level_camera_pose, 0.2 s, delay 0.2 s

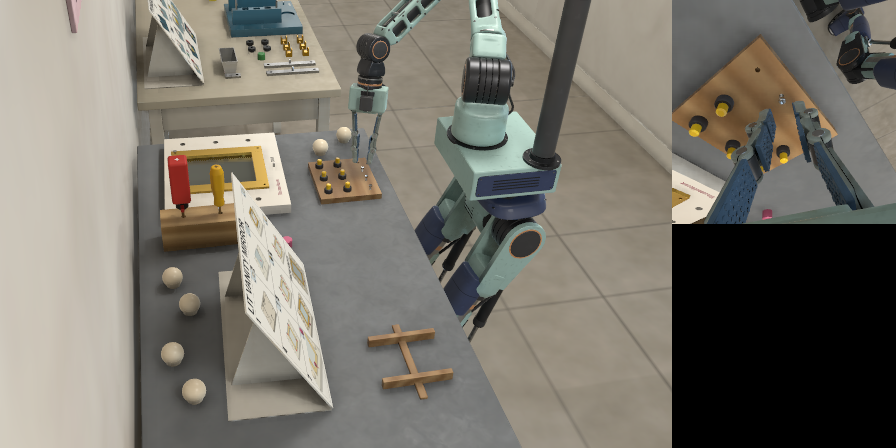R 107 1042 1718, -5 96 -27, 98 0 -17, 24. Base. Camera 1109, 2 59 80, 100 -3 0
R527760680495596473598500483024 B500500500

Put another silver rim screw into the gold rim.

R527765680495596473598500482024
